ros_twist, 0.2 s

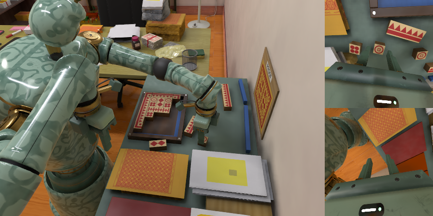R 338 -221 1041, 0 -1 -100, 94 -33 0, 39. L 600 5 846, 1 -1 -100, 25 97 0, 47. Base. Camera 593 -574 1511, -17 72 -68, 98 17 -6

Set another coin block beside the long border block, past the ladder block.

right_twist: {linear: {x: 0.000, y: 0.000, z: 0.000}, angular: {x: 0.00, y: 0.00, z: 0.00}}
right_gripper: {position: 0.039}
left_twist: {linear: {x: 0.003, y: -0.001, z: -0.052}, angular: {x: 0.00, y: 0.00, z: 0.00}}
left_gripper: {position: 0.047}
cmd_vel: {linear: {x: 0.000, y: 0.000}, angular: {z: 0.00}}
